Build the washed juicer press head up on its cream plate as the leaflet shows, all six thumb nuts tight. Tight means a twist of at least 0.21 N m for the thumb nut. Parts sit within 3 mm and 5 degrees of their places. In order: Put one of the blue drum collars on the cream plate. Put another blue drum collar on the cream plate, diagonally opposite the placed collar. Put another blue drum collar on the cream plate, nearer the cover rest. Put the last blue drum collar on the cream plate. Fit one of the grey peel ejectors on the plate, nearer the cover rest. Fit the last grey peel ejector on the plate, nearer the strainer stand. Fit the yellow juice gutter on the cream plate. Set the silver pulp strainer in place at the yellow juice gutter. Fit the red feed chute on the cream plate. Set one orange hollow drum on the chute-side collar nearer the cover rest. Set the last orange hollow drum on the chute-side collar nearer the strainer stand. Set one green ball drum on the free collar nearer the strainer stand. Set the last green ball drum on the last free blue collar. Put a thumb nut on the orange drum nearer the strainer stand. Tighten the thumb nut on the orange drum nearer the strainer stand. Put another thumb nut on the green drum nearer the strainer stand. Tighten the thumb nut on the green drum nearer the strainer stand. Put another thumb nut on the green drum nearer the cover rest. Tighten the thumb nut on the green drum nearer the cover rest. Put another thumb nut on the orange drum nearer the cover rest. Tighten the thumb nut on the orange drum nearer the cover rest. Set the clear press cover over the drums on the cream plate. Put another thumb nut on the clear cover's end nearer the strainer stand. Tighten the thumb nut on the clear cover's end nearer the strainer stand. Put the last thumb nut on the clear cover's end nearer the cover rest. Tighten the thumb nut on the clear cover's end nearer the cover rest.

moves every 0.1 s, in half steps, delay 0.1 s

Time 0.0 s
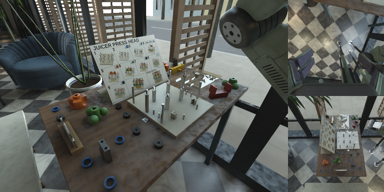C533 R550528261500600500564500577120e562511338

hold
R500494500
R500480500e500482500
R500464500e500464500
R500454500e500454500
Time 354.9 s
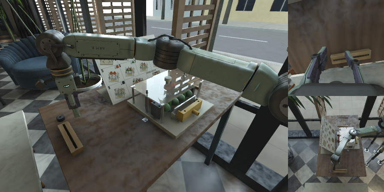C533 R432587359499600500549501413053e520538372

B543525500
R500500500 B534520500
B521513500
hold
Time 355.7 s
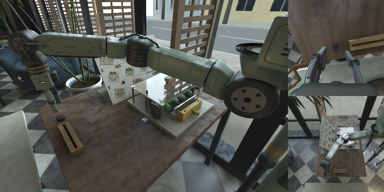C533 R410587366500600500549500413053e498538378

hold
hold
hold
R499512498
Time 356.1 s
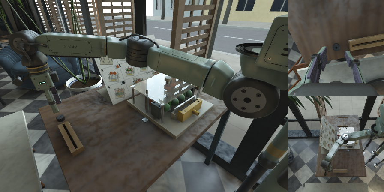C533 R409588366500600500549500413053e498538378

R499524498
R499534498
R499534498
R499526498
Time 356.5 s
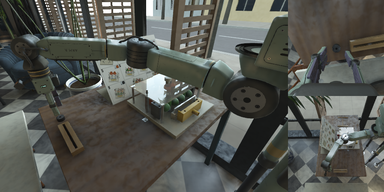C533 R409592366500600500549500413053e498540379

R500514500
R500506500
hold
hold
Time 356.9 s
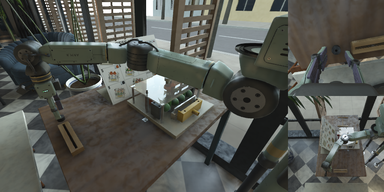C533 R409596366500600500549500413053e498542379

hold
hold
hold
R502500499
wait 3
R501508502500498500492
R503518501
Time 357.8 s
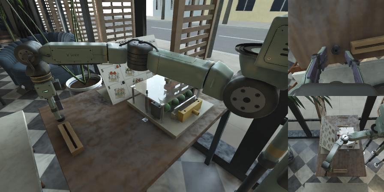C533 R409596365500600500549500413053e498542379

R503528501500498500500
R502528499500498500500
R502522499
R502512499
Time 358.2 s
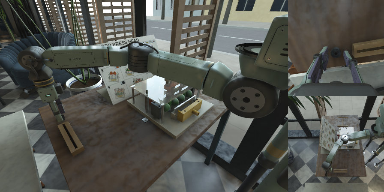C533 R410601366500600500550500414045e499545380

R500506500
R500502500
hold
hold
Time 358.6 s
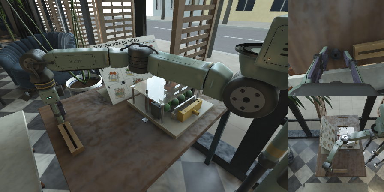C533 R410603365500600500551500414045e499546381

R500500500500500500475
hold
hold
hold
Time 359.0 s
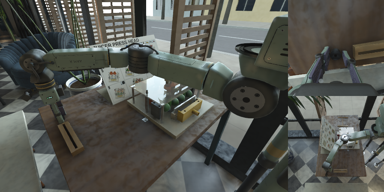C533 R410603366500600500551500414034e499546381

hold
hold
hold
hold
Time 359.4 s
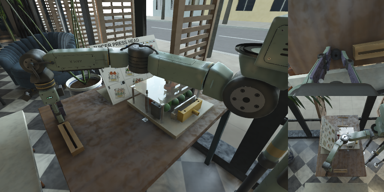C533 R410603366500600500551500414029e499546381

hold
R500494500
R500490500
R500482500
R500476500
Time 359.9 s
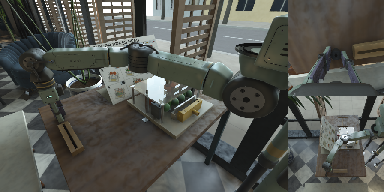C533 R410602366500600500551500414029e499545381

R500478500
R500486500
hold
R500498500
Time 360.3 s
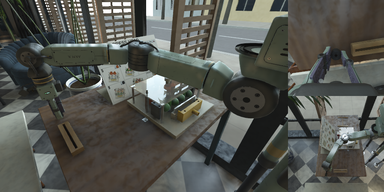C533 R410598365500600500551500414029e499543380

hold
hold
R504488500500496500500
R513476500500488500500
R538462502500468500500
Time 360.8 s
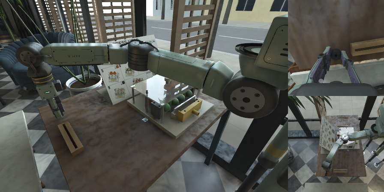C533 R410597365500600500551500414029e499542380

R566456505500448500500
R585454507499434498500
R596458507499428498500
R599460505498422496500
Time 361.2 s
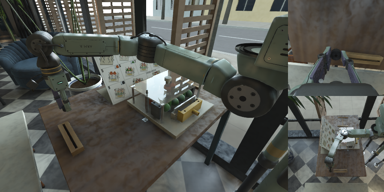C533 R423588366499600501578501437029e509538391

R597462506498422496500
R598464508498420496500e576478546
R600466507499422498500e580468540
R597468506499424498500e579470534
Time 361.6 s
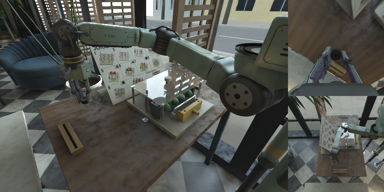C533 R444579368499600500600501491029e526534403

R593472506501426497500e578466526
R588474506500430496500e572478522
R586474505498432496500e569492521
R581476505499434498500e573480515
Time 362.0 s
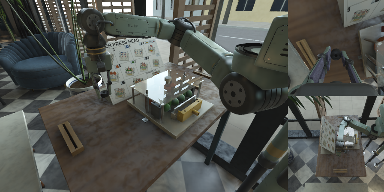C533 R464573369499600501590501544029e544528410

R577480504499438498500e569484512
R572482504499444498500e560500512
R566484505499446498500e559496508
R560488506499452498500e558486502
